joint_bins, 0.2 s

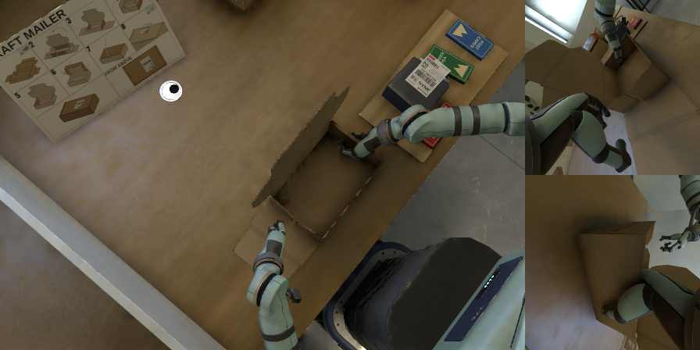R joints 25 51 -40 103 66 -39 -59, 494 -193 33, 67 -5 -74, -2 100 -9, 6, tips 11 31 104, 18 49 104, 4 49 105. L joints 24 31 -19 109 75 -84 -11, 476 143 100, 23 1 -97, -39 92 -8, 29, tips 13 -11 91, 13 -68 91, 5 -37 62. Torso joints 256. Base. Camera 413 255 1422, 13 -17 -98, -77 -64 0

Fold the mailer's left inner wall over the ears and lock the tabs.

122 139 130 132 135 136 121 1 128 130 127 128 126 127 128 128 128 121 118 128 133 104 129 158 90 128 128 128 128 128 128 128 128 128 128 128 128 128
